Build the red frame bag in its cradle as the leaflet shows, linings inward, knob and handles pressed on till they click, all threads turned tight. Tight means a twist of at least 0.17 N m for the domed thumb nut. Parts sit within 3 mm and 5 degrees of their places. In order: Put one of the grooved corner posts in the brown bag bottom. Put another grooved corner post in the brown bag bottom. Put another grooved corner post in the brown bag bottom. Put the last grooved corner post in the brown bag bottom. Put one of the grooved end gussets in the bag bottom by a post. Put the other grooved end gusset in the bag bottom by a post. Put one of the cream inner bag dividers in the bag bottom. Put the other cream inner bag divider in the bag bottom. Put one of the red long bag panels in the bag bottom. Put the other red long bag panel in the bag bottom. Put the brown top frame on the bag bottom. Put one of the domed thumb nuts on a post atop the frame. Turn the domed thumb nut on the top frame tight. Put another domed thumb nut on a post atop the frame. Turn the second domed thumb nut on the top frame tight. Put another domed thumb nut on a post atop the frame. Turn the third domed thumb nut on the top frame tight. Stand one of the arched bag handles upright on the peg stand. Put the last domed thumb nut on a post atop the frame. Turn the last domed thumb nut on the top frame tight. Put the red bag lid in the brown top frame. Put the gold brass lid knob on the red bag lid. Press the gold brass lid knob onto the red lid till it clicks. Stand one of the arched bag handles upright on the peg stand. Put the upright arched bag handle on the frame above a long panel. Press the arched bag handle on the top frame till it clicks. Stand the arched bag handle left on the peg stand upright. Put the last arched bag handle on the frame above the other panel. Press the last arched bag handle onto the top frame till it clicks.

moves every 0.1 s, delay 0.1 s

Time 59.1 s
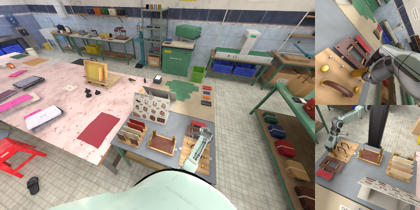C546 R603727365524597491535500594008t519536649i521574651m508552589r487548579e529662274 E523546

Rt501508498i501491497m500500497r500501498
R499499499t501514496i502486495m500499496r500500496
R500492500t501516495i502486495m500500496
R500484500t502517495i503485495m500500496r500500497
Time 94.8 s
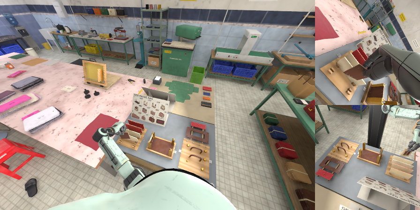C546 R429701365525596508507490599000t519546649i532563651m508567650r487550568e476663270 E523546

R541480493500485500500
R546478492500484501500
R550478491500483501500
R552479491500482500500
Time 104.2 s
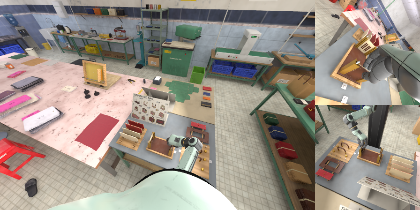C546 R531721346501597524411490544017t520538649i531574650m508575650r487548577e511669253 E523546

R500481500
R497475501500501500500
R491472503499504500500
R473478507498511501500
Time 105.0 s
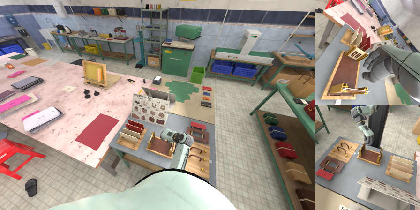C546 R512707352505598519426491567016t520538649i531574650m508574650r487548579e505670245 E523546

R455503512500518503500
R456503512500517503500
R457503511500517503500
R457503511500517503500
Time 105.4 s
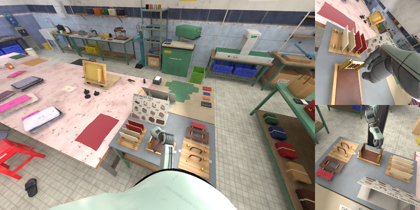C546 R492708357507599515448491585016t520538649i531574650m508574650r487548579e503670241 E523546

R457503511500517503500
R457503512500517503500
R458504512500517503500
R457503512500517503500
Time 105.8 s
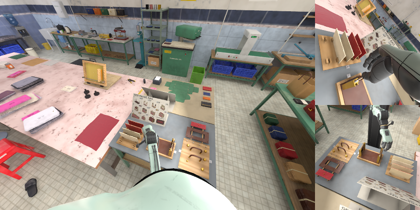C546 R474709362507599512473490596016t520538649i531574650m508574650r487548579e502670247 E523546

R456503511500517503500
R454503512500518503500
R452503512500520503500
R450503513501521504500
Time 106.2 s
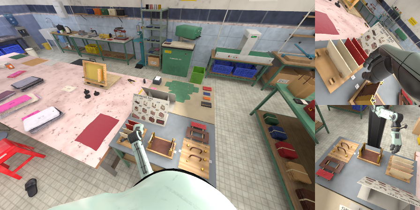C546 R454711367506599510500490600016t520538649i531574650m508574650r487548579e494669259 E523546

R451506513501520504500
R453510512501519503500
R465516509500514502500
R480521505500507502500
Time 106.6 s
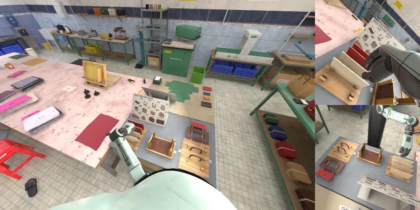C546 R433714373504599510530489595016t520538649i531574650m508574650r487548579e479663272 E523546

R493520501500503501500
R500515500
R501508500
R500503500
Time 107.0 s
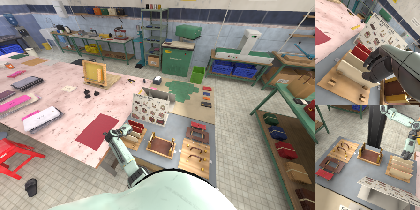C546 R430722374504600509535490593016t520538649i531574650m508574650r487548579e476662273 E523546

hold
hold
hold
hold
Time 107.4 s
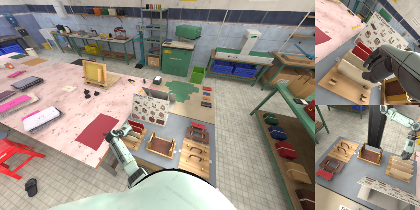C546 R430723374504600509535490593016t520538649i531574650m508574650r487548579e477662273 E523546

hold
hold
R501508499501500500500
R502515499
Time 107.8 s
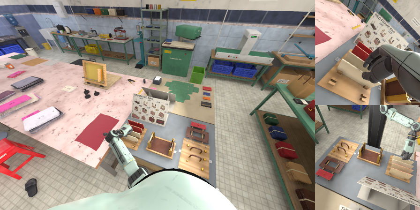C546 R430723374504599509535490593016t520538649i531574650m508574650r487548579e477662273 E523546

R502516499
R500512500
R500507500
hold
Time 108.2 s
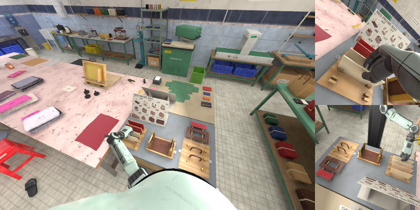C546 R430729374504599510535489593016t520538649i531574650m508574650r487548579e477662273 E523546

hold
hold
hold
Rt500504500i500497500m500496500
Rt500506500i500495500m500494500
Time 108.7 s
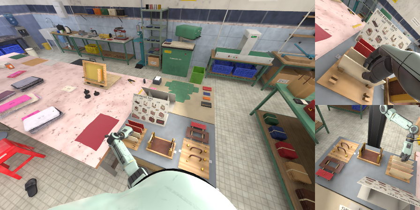C546 R430729374504599510535489593015t520539649i531573650m508573650r487548579e477662273 E523546

hold
Rt500505500i500495500m500494500
Rt500505500i500495500m500494500
Rt500505500i500495500m500494500
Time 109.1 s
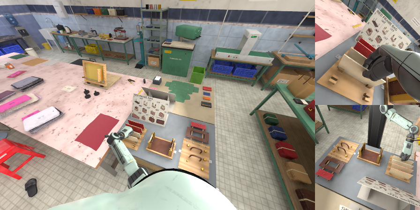C546 R430729374504599510535489593003t520545649i531567650m508566651r487548579e477662273 E523546

Rt500501499i500495500m500499499
Rt500507498i499498499m500497498
Rt501513495i498496498m500494496r500500497
Rt501518494i498495497m500492496r500500496
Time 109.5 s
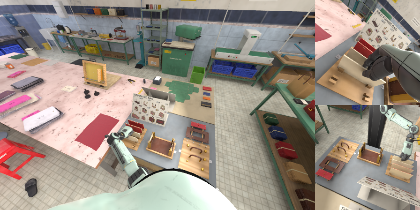C546 R430729374504599510535489593000t520546649i531565650m508565650r487548579e477662273 E523546

Ri498494497m499492496
R500495500i499493497r500500497
R500488500r500500497
R500482500r500500497
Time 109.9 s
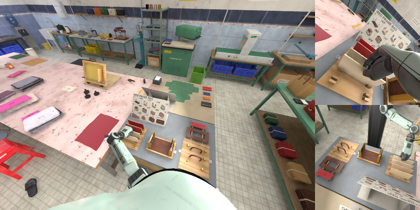C546 R430727374504599510535489593000t520547649i531565650m508565650r487548574e477662273 E523546

R500480500r500501497
R505475499r500501497
R514468497
R525463495r500501497
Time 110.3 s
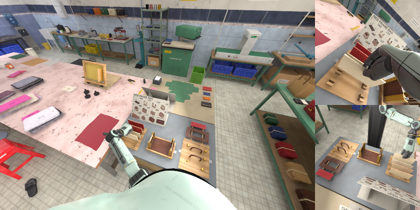C546 R433716373504599510535489593000t520547649i531565650m508565650r487549570e480663271 E523546

R534462494
R540463493500500500500
R543465492500500501500r500502499
R545467492
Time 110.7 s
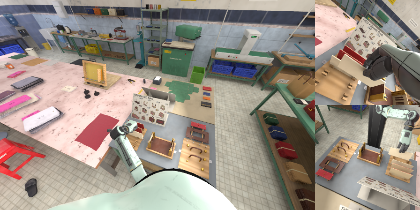C546 R449699370502599511534489593000t520547649i531565650m508565650r487550568e488667265 E523546

R547469492
R548473491
R550476491500500500500
R552481491
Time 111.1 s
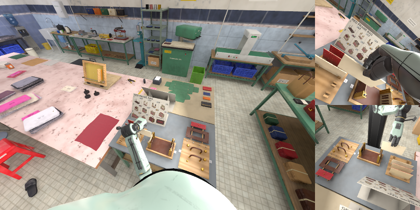C546 R470687366501599511534489593000t520547649i531565650m508565650r487552568e496669258 E523546

R554487490500501500500
R555493490500501500500
R555498490
R552504490500500500500
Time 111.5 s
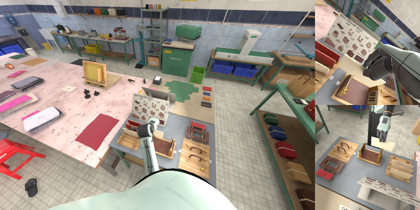C546 R494683361500599511535490593000t520547649i531565650m508565650r487552568e502670251 E523546

R548510491
R536515494
R518519497
R505519499
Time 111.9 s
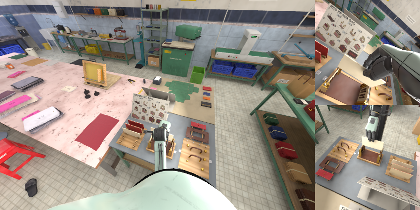C546 R510689358500599511535490593000t520547649i531565650m508565650r487552568e503670244 E523546

R500515500
R499509500
hold
hold
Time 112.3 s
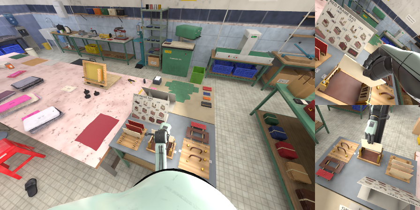C546 R510694358501599511535490593000t520547649i531565650m508565650r487552568e503670242 E523546

hold
hold
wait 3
R500501500
R500503500499499500500
